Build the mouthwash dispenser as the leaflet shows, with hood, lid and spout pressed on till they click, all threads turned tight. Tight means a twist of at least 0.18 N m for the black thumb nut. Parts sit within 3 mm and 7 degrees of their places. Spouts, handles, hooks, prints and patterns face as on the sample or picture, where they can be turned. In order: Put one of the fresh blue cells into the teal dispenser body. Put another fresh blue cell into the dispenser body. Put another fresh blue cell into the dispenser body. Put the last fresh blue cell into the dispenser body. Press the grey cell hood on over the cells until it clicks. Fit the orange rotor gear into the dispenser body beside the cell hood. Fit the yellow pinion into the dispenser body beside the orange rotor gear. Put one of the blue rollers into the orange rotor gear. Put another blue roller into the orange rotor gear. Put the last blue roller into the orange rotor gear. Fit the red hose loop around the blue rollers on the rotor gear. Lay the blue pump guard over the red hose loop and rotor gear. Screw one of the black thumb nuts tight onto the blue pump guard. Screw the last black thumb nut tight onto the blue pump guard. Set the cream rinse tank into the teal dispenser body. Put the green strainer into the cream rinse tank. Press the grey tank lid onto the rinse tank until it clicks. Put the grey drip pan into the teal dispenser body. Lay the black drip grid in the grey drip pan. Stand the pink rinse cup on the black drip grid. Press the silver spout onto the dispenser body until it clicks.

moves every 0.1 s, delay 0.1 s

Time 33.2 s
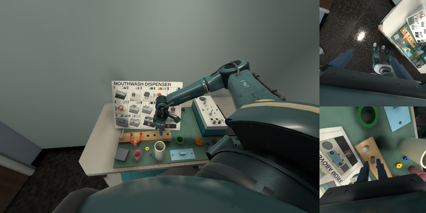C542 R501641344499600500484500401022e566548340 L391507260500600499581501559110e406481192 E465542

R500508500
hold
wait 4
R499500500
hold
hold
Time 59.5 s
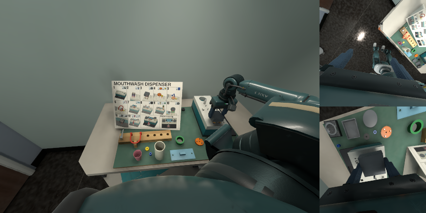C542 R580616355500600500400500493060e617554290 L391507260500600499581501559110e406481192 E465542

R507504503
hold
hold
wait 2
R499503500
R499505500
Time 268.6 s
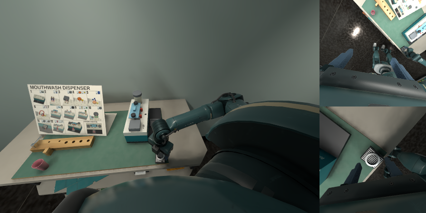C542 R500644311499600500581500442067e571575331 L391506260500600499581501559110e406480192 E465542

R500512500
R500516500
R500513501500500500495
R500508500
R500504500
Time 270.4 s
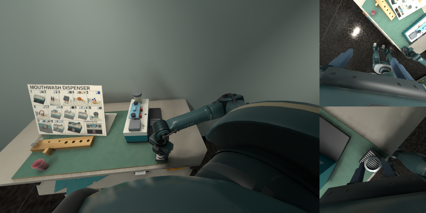C542 R501643314499600500577500437046e574573331 L391506260500600499581501559110e406480192 E465542

R511477526500518500500
R510479526500518500500
R508481526500518499500e509484501
R506481527500519499500
R504482526500519500500
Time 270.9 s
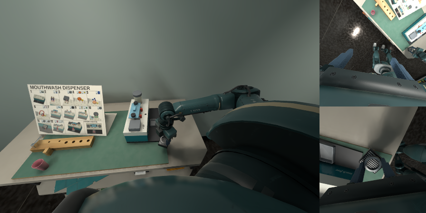C542 R506631328500600500551500414046e581564331 L391506260500600499581501559110e406480192 E465542

R502483524500518500500
R499483524500518500500
R498484525501518500500
R497485524501518500500
R497485524500518500500
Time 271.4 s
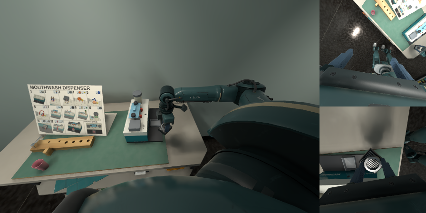C542 R506622342500600500518500402046e580561332 L391506260500600499581501559110e406480192 E465542

R495484524500518500500
R493485523500518500500
R490486524501518500500
R487488523500518500500
R485488522500518500500
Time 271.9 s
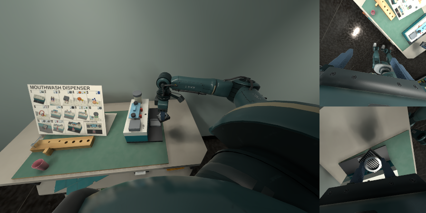C542 R502614354500600500486500401046e576560334 L391506260500600499581501559110e406480192 E465542

R483490522501518500500
R481495522501518500500
R480503521500518500500
R485522515500513500500
R491540508501507500500
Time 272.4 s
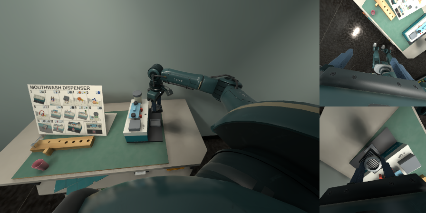C542 R491612367499600499451499413046e561563339 L391506260500600499581501559110e406480192 E465542

R497550503
R500550501
R500544500
R500534500
R500518499
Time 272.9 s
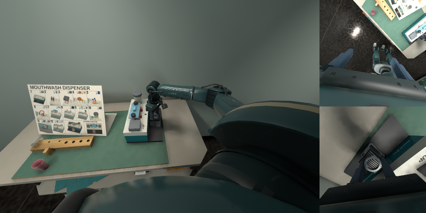C542 R490635368500600500447500415046e558571337 L391506260500600499581501559110e406480192 E465542

hold
R501500500
hold
hold
hold
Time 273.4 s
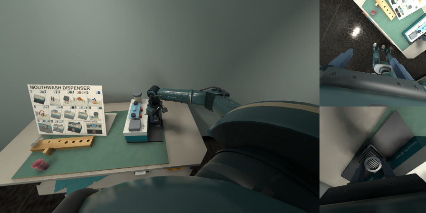C542 R490640368500600500447500415046e558573336 L391506260500600499581501559110e406480192 E465542

R500501500502500502500
R499503501504500504500
R499503500504500505500
R499503500503500504500
R500504500502500502500
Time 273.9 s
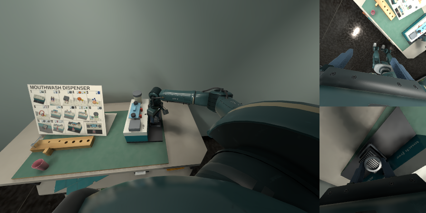C542 R490641368493600505447501415046e561573335 L391506260500600499581501559110e406480192 E465542

R500505500
R502503498
R503502497
R502502499496500496500
R500503500493500493500
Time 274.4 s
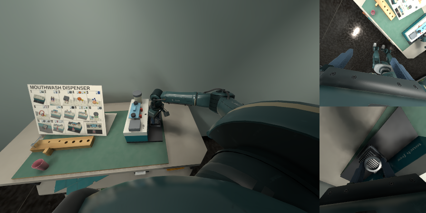C542 R491643367494600505447501415046e562573335 L391506260500600499581501559110e406480192 E465542

R498502501495500495500
R498502501
R499504501
R500506501
R500507500
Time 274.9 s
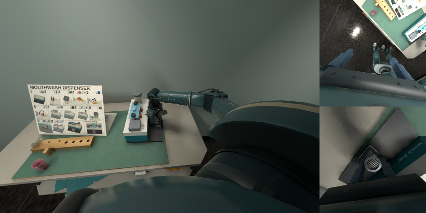C542 R490645368500600499447499415046e556574336 L391506260500600499581501559110e406480192 E465542

R500507500
R500504500
hold
hold
R500500500500500500510
R500500500500500500509
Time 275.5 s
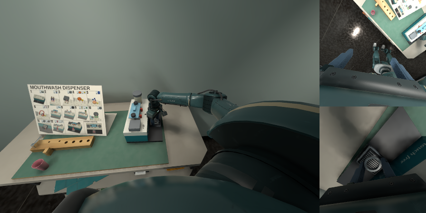C542 R490647368500600500447499415046e556575335 L391506260500600499581501559110e406480192 E465542

hold
hold
R500498500
R500486500
R500472500
